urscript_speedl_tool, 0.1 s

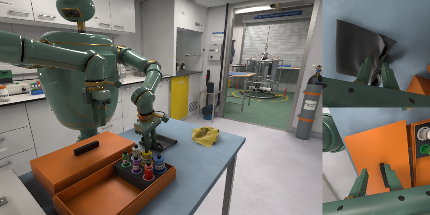R -234 241 625, -1 100 0, 77 1 -64, 37. L -43 367 694, 12 98 17, -60 21 -77, 24. Base. Camera 391, 0 29 96, 100 0 0

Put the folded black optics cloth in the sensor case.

speedl(in_tool([0.000, 0.000, 0.000, 0.00, 0.00, 0.00]), a=5) # right
rq_move(168) # right
speedl(in_tool([-0.001, 0.019, -0.104, 0.00, 0.00, 0.00]), a=5) # left
rq_move(199) # left
set_base([0.000, 0.000, 0.00])
